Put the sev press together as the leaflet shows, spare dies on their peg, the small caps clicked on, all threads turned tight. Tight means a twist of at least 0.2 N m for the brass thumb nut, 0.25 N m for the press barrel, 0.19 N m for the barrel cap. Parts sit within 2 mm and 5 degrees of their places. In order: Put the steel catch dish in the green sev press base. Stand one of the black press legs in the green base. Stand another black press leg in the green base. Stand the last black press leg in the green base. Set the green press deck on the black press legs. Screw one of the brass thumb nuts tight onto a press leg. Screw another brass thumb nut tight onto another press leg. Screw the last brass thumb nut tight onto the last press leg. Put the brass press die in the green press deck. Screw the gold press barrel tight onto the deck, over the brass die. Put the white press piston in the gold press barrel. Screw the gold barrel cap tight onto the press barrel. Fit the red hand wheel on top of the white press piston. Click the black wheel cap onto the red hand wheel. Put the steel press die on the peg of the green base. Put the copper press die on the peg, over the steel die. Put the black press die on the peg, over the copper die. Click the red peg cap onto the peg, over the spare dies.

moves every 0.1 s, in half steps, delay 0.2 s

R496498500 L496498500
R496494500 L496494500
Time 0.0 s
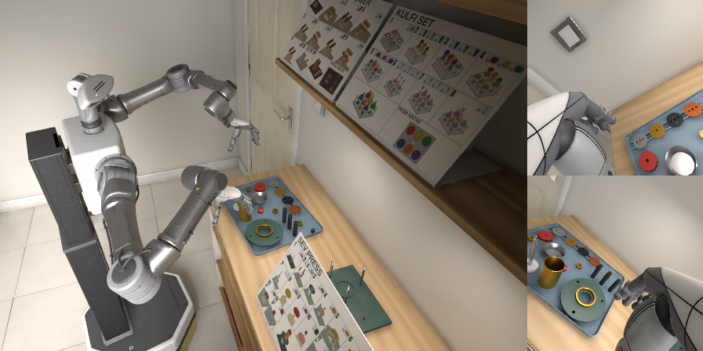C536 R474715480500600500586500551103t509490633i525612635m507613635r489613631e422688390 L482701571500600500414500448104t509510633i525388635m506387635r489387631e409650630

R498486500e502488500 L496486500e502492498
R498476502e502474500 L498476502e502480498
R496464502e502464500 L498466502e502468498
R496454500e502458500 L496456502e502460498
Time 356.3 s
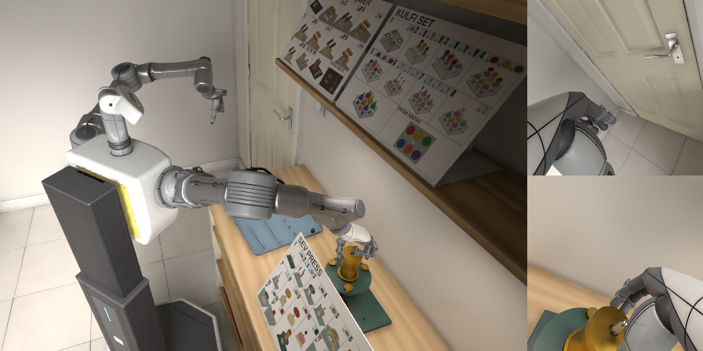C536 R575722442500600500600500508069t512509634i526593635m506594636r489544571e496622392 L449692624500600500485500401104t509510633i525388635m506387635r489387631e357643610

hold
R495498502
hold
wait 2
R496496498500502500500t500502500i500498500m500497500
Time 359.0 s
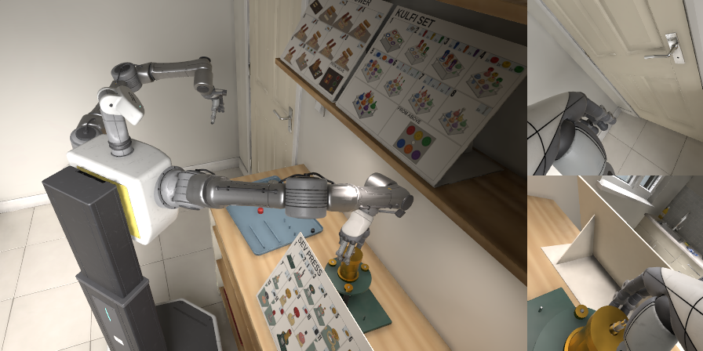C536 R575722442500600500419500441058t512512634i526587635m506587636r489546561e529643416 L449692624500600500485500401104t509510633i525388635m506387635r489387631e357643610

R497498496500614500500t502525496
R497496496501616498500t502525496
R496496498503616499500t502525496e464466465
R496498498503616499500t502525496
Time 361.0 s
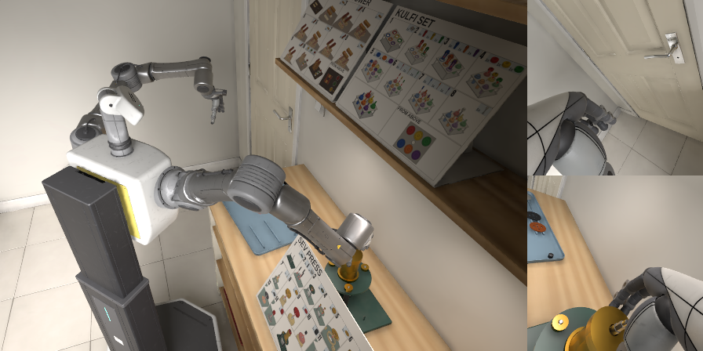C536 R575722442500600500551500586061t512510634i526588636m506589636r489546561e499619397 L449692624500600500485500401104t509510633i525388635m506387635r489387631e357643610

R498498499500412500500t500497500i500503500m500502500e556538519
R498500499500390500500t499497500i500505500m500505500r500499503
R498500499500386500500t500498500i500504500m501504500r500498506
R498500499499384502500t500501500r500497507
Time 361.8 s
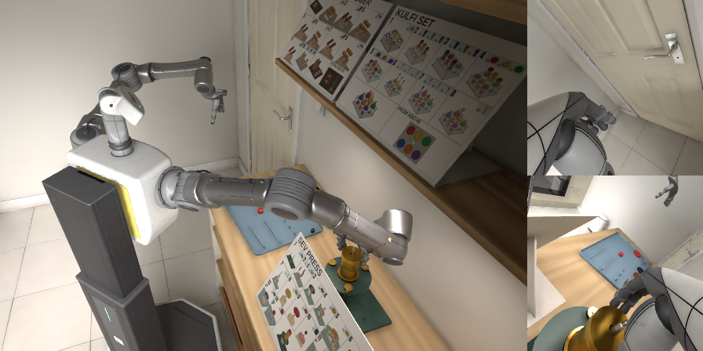C536 R575722442501600501435500576069t512508634i526593636m507594636r489544569e518632406 L449692624500600500485500401104t509510633i525388635m506387635r489387631e357643610

R498498499496386503500
R497498501497384501500
R496498500497384501500
R496498500497384501500
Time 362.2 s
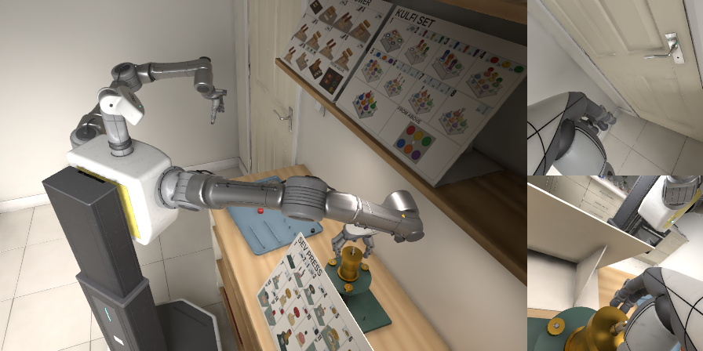C536 R575722442500600501400500505069t512508634i526593636m507593636r489543571e527642413 L449692624500600500485500401104t509510633i525388635m506387635r489387631e357643610

R498496499498386499500
R498496499498386499500
R498496499498386499500
R497496501498386499500
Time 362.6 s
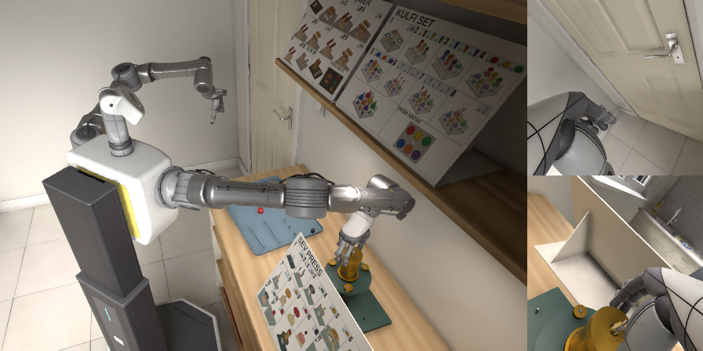C536 R575722442500600501428501430069t512508634i526593636m507593636r489543571e528642415 L449692624500600500485500401104t509510633i525388635m506387635r489387631e357643610

R497496501498384499500e470472471
R497496501500384500500
R497496501500386500500
R496498498501386498500
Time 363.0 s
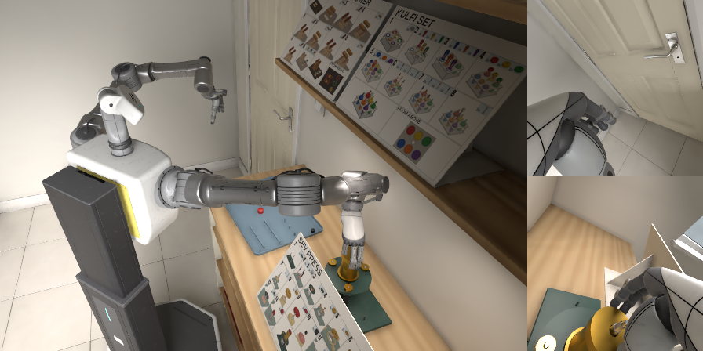C536 R575722442500600500501500400069t512508634i526593636m507593636r489543571e523636411 L448692624500600500485500401104t509510633i525388635m506387635r489387631e357643610

R497496501501386498500e433458455
R496496500501384498500
R496496500503384499500
R494496499502386501500e433474460
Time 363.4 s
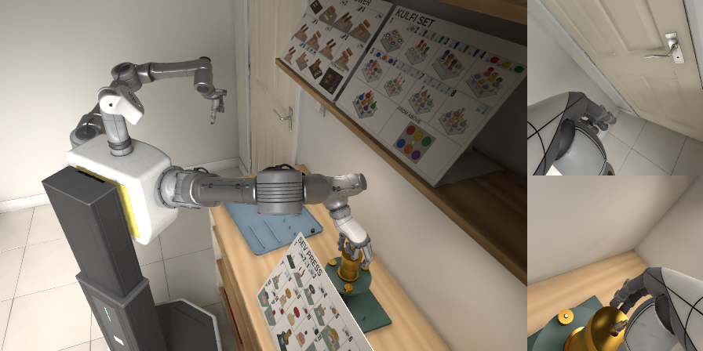C536 R575722442499600499573500432069t512508634i526593636m507593636r489543571e511627402 L448692624500600500485500401104t509510633i525388635m506387635r489387631e357643610

R495496502503394499500
R497496501504430497500e468486488
R499496497504470497500
hold
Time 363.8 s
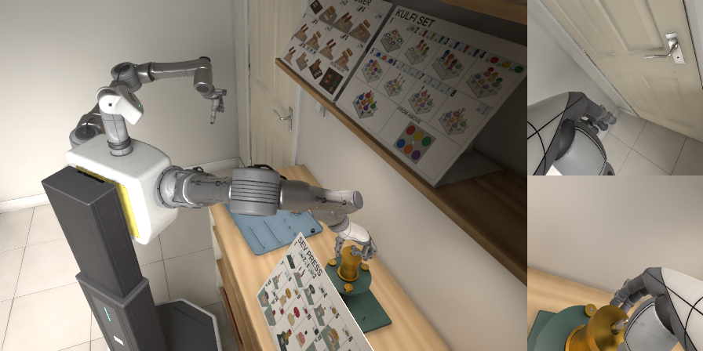C536 R575722442499600498600501501069t512508634i526593636m507593636r489543571e498621394 L448692624500600500485500401104t509510633i525388635m506387635r489387631e357643610

hold
R496496500503502499500t500501500i500499500m500498500
R496496498501504498500t501505500i500496500m500495500
R498498499500506500500i500495500m500495500
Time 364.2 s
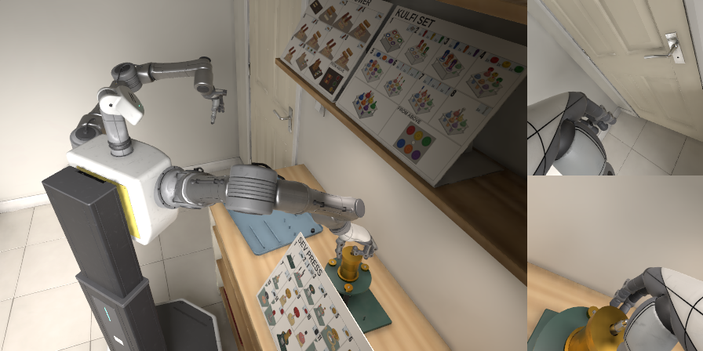C536 R575722442500600500600500508069t512508634i526593636m507593636r489543571e496620394 L449692624500600500485500401104t509510633i525388635m506387635r489387631e357643610

R497498501500506500500t501505500i500495500m500495500
R497498501500506500500t500499500i500495500m500494500
R496498498500512500500t500501500i499500500m500499499
R496498500500546500500t501510500i499496500m500496499r500500499
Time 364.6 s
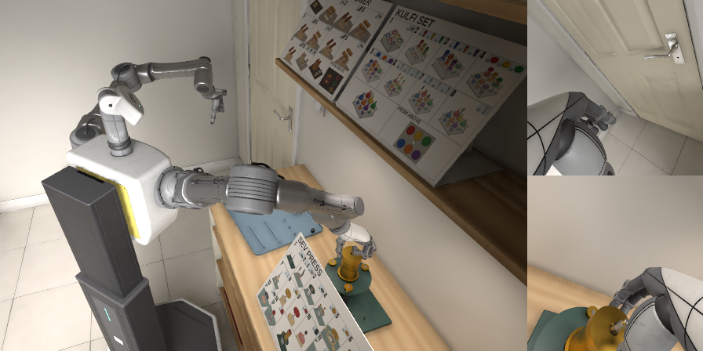C536 R575722442500600500600500504061t512511634i526589636m507589636r489543571e496620394 L449692624500600500485500401104t509510633i525388635m506387635r489387631e357643610

R496498500500584500500t501520498i499493499m499492498r500500497
R497498501498606499500t502524497i499488499m499488498e568528534
R500498500498612499500t501523497r500500497
R500498500498614499500t501524496i499487498m500487497r500500497
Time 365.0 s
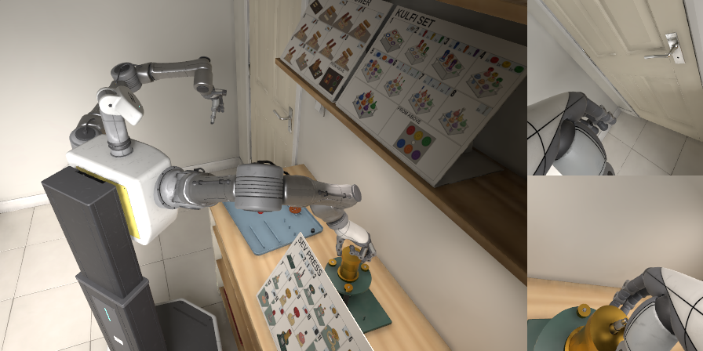C536 R575722442500600501593501465058t512513634i526588636m507588635r489543569e500621397 L448692624500600500485500401104t509510633i525388635m506387635r489387631e357643610

R498498499498616499500t501525496r500500497
R498498499497616501500t501525496r500501497
R498498499499614502500t501525496i499489499r500501497
R498498499499614502500t501525496r500501497
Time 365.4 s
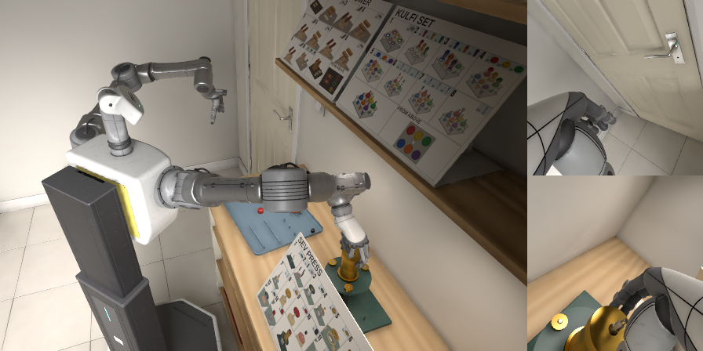C536 R575722442501600501539501408058t512513634i526587635m507586635r489544565e515628405 L449692624500600500485500401104t509510633i525388635m506387635r489387631e357643610

R498498499497616501500t501525496r500501497
R498498499497616501500t501526496
R498498499500614500500t501525496r500501498
R498498499500616500500t501525496r500501499
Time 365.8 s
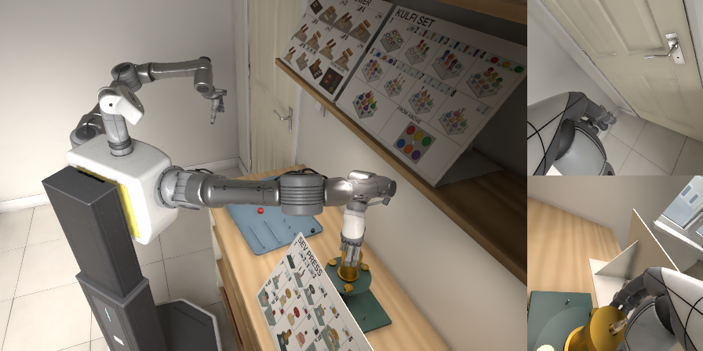C536 R574722442500600500460500409058t512513634i526587635m507586635r489545561e525638413 L448692624500600500485500401104t509510633i525388635m506387635r489387631e357643610

R499498497500614500500t501525496
R497496496500614500500t501525496r500501500
R497496496500614500500t501525496
R497498496500616500500t501525496
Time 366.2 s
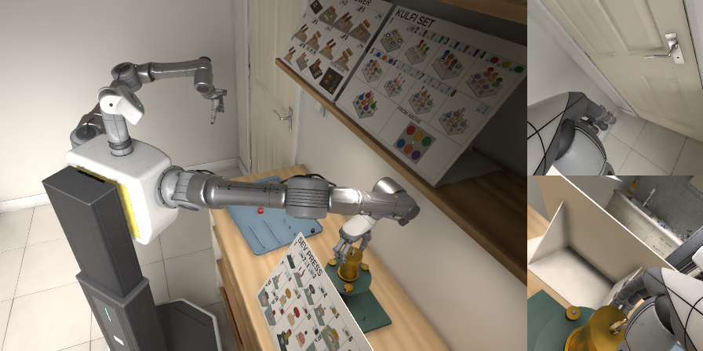C536 R575722442500600500406500466058t512513634i526587635m507587635r489546560e529643416 L449692624500600500485500401104t509510633i525388635m506387635r489387631e357643610

R497496496503616499500t501525496
R497496496503616499500t501525496e465466468
R497496496503616499500t501525496
R496496498501616498500t501525496
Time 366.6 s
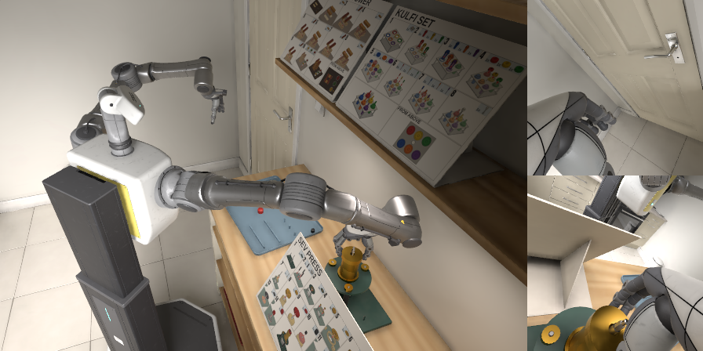C536 R575722442500600499411500545058t512513634i526587635m507587635r489547560e526640413 L449692624500600500485500401104t509510633i525388635m506387635r489387631e357643610

R495496497501616498500t501525496
R495496497501616498500t500525496
R496496498503616499500t500525496e430450465
R496496498501616498500t500525496
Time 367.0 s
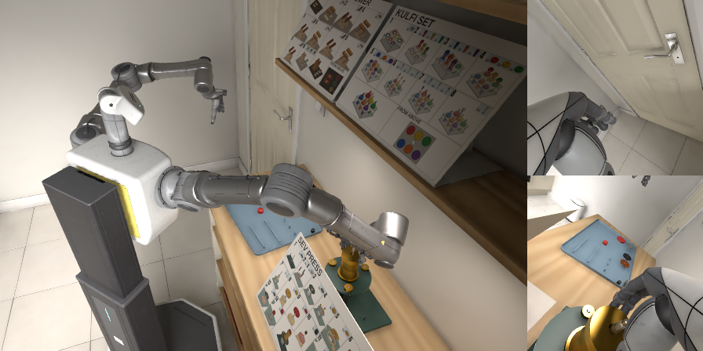C536 R575722442500600499471501596058t512513634i526587635m507587635r489547560e516629405 L449692624500600500485500401104t509510633i525388635m506387635r489387631e357643610

R495496497502610496500t500525496
R495496497501576498500t500525496m500489498
R494496499501532498500t500525496
Rt500525496
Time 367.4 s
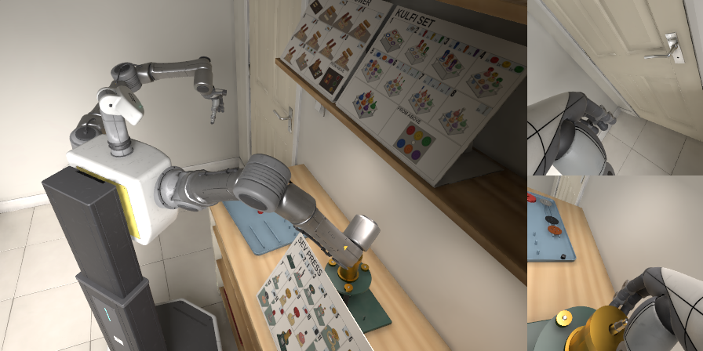C536 R575722442499600500547500588058t512513634i526587635m507587635r489547560e502619399 L448692624500600500485500401104t509510633i525388635m506387635r489387631e357643610

Rt500525496
Rt500520497i499491499m500490498
Rt500508500i500496500m500496500
R496496500500498500500t500499500i500501500m500501500
R496496500500494500500
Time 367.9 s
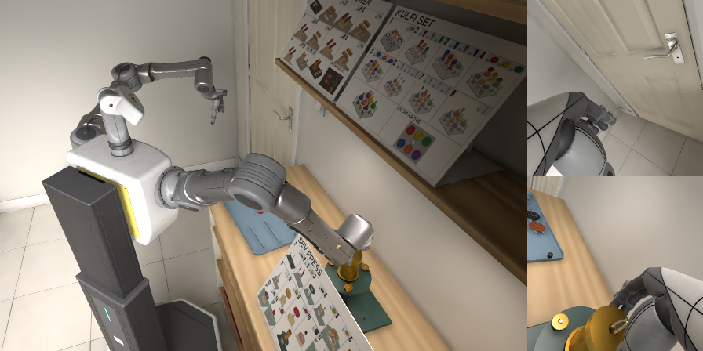C536 R575722442500600500552500585058t512513634i526587635m507587635r489547560e499618398 L449692624500600500485500401104t509510633i525388635m506387635r489387631e357643610

R496498500501486498500i500501500
R496498498501452498500t500499500i500501500m500501500
R498498499500414500500t500498500i500503500m500502500
R498500499499390502500t499496500i500504500m500505500r500499503
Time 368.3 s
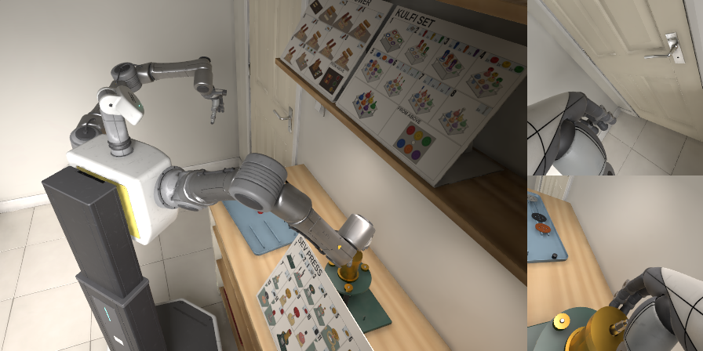C536 R575722442500600500545500589062t512511634i526589636m507589636r489547560e500618398 L448692624500600500485500401104t509510633i525388635m506387635r489387631e357643610

R498500499499386502500r500498506
R498500499499386502500t500499500m500502500r500497507
R496498498499386502500t500501500r500498507
R495498497499384502500r500499505
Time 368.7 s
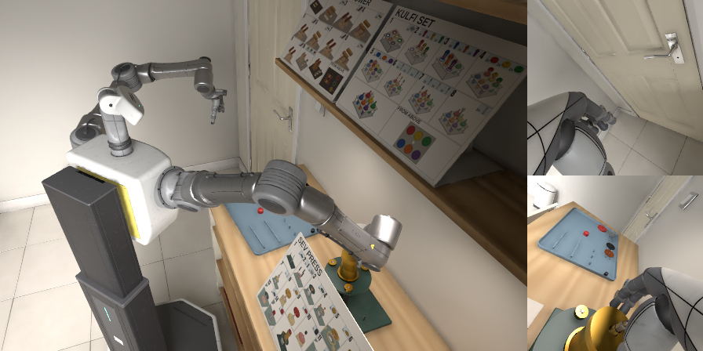C536 R575722442501600500472500596070t511507634i526593636m507594636r489545565e512626404 L449692624500600500485500401104t509510633i525388635m506387635r489387631e357643610

R496496498499384502500
R498498499497386501500
R498498499497386501500r500500501
R498498499497386501500
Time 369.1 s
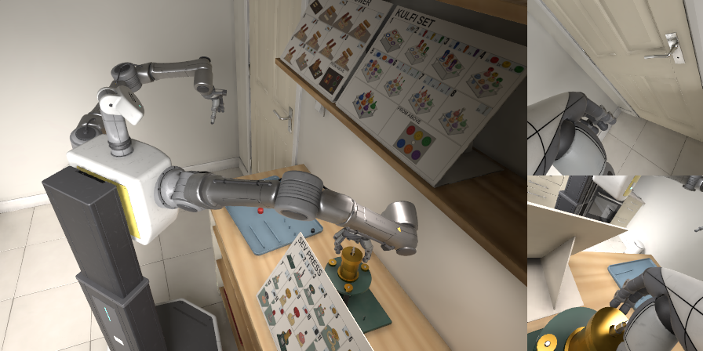C536 R574722442501600501411500545069t512508634i526593636m507593636r489543571e523637410 L448692624500600500485500401104t509510633i525388635m506387635r489387631e357643610

R498498499497386501500
R497498501497384501500
R496496500497384501500
R498496499498386499500
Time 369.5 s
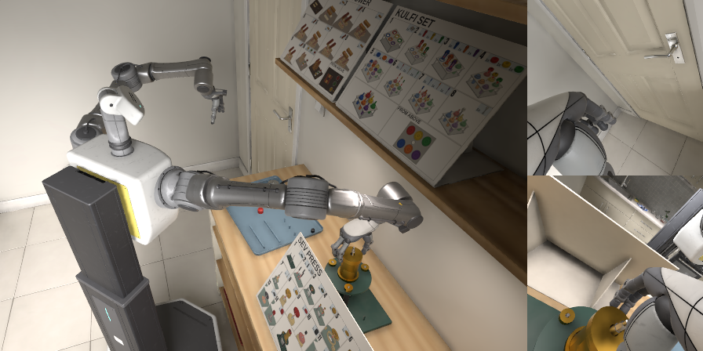C536 R575723442500600501406500467069t512508634i526593636m507593636r489543571e529643415 L449692624500600500485500401104t509510633i525388635m506387635r489387631e357643610

R498496499498386499500
R498496499498384499500e479476480
R498496499498384499500
R497496501500384500500
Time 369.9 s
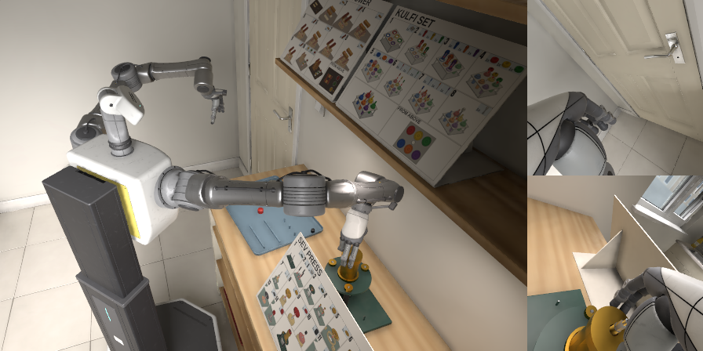C536 R575723442500600500459500409069t512508634i526593636m507593636r489543571e527639414 L449692624500600500485500401104t509510633i525388635m506387635r489387631e357643610

R496496498500386500500
R496496500501386498500
R496496500501386498500e434456458
R496496500501384498500
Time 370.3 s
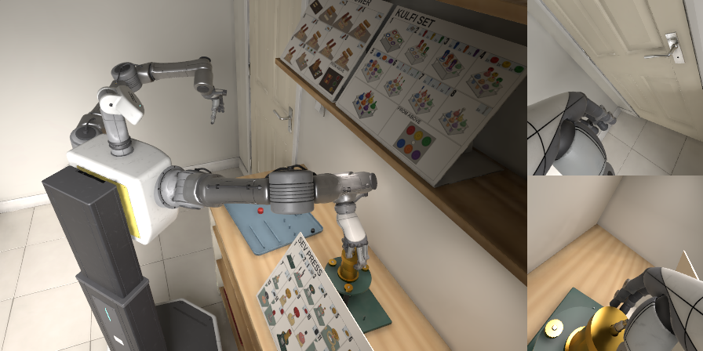C536 R575722442499600500538500408069t512508634i526593636m507593636r489543571e519631408 L449692624500600500485500401104t509510633i525388635m506387635r489387631e357643610

R498496499502384501500
R496496500502388501500e436470463
R496498500503394499500
R496496500504424497500e466482487
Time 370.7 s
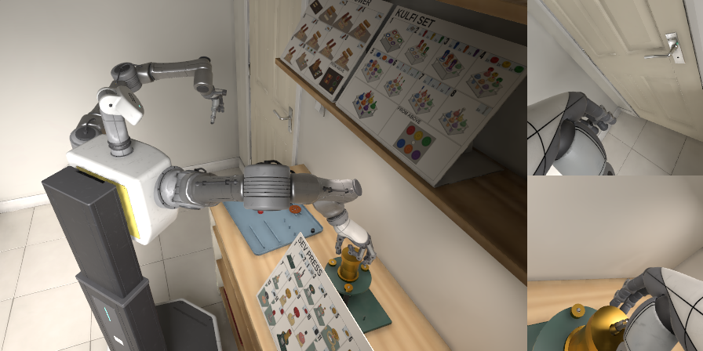C536 R575723442499600499593501464069t512508634i526593636m507593636r489543571e505622399 L448692624500600500485500401104t509510633i525388635m506387635r489387631e357643609

R499494497504464497500
hold
hold
R498498499501502498500m500499500
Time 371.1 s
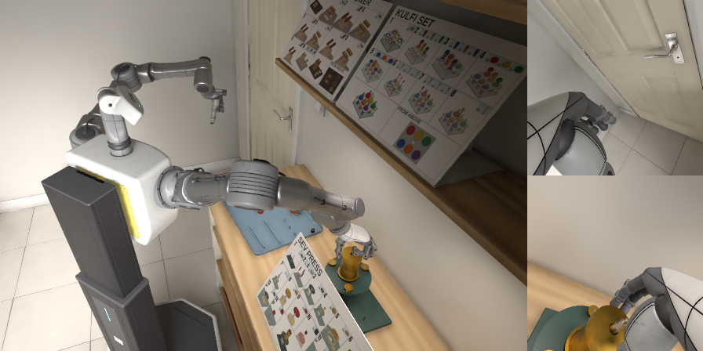C536 R575722442499600499600501508069t512508634i526593636m507593636r489543571e497619396 L448692624500600500485500401104t509510633i525388635m506387635r489387631e357643610

R496498498501504498500t501504500i500496500m500496500
R496496500500506500500m500495500
R496496500500506500500t501504500i500496500m500495500
R498498499500504500500t501504500i500495500m500495500
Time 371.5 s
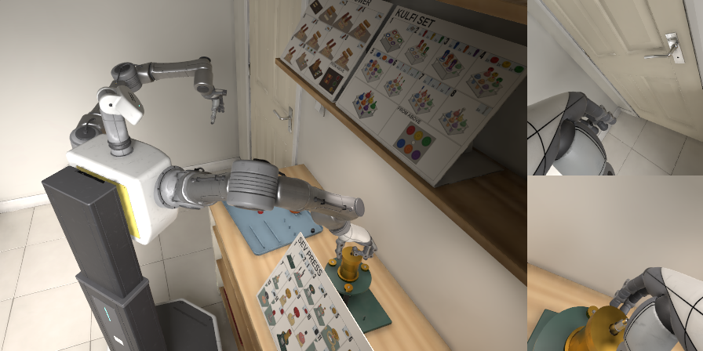C536 R575722442500600500600500506065t512510634i526591636m507591636r489543571e497619396 L449692624500600500485500401104t509510633i525388635m506387635r489387631e357643610

R498498499500510500500t500499500m500500499
R496498498500546500500t500505500i499498500m500497499
R496498500500582500500t501515499i499495500m500494499r500500497
R498498499498602499500t502524497i498491499m500489498
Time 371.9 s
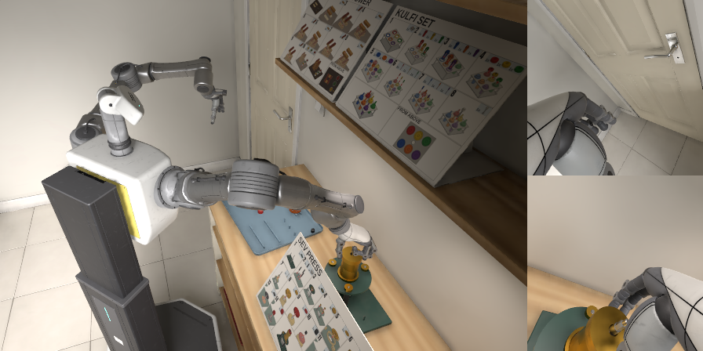C536 R575722442500600500600500498062t512510634i526588636m507589635r489543571e497618396 L449692624500600500485500401104t509510633i525388635m506387635r489387631e357643610

R498498499498608499500t501523497i499489499m500489498r500500497e571540533
R498498499498610499500t502525496i499487498m500487497r500500497
R498498499498608499500t502524496r500500497
R496498498497606501500t502525496r500500497
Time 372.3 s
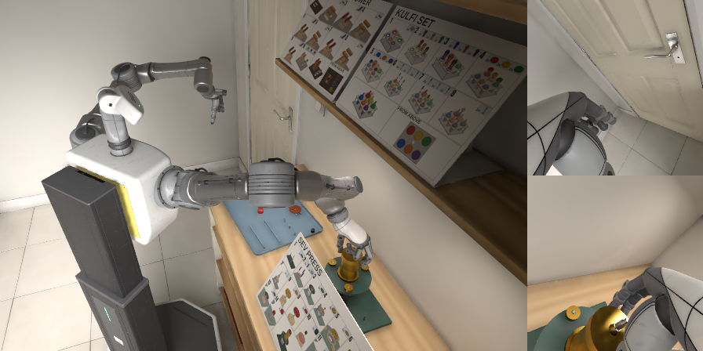C536 R575722442500600501574500433058t512513634i526588636m507588635r489543568e507622402 L448692624500600500485500401104t509510633i525388635m506387635r489387631e357643610

R496498498499606502500t502525496i498489499m500489498r500501497
R498498499499608502500t502525496i498490499r500501497
R496498498499608502500t502525496r500501497
R496498498499608502500t502525496i498489499r500501497
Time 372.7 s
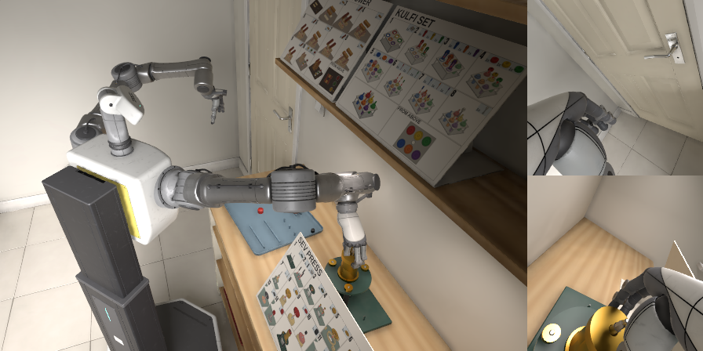C536 R575722442500600501508501400058t512512634i526587635m507587635r489544564e520632409 L449692624500600500485500401104t509510633i525388635m506387635r489387631e357643610

R496498498500608500500t502525497
R496498498500608500500t502525497r500501499
R496498498500606500500t502525497r500501499
R496498498500606500500t502525496
